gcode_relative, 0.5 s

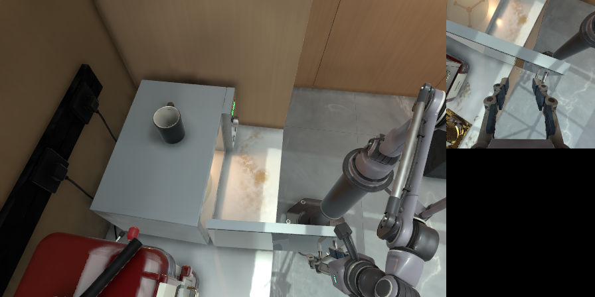R 402 113 295, -6 -42 -91, -94 33 -9, 48. Camera 618 83 1025, -23 -43 -87, -82 58 -6

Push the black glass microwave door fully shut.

G91 G1 X-38.4 Y21.3 Z-66.0 A0.2 B4.3 C-7.8 S48.0
